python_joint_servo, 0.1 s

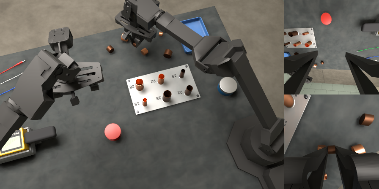R joints 29 50 44 3 90 84, 539 -196 53, -9 2 -100, 82 57 -6, 13. L joints 59 35 36 -4 100 50, 344 17 237, 14 -9 -99, 15 99 -7, 59. Camera 51 -53 859, 34 -11 -93, -32 -95 0
right.servo_j([0.497, 0.868, 0.773, 0.060, 1.572, 1.461])
right.gripper.move(0.013)
left.servo_j([1.038, 0.605, 0.636, -0.075, 1.749, 0.874])
left.gripper.move(0.059)

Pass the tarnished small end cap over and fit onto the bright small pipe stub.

right.servo_j([0.485, 0.868, 0.742, 0.126, 1.661, 1.545])
right.gripper.move(0.010)
left.servo_j([1.070, 0.564, 0.721, -0.118, 1.633, 0.832])
left.gripper.move(0.058)
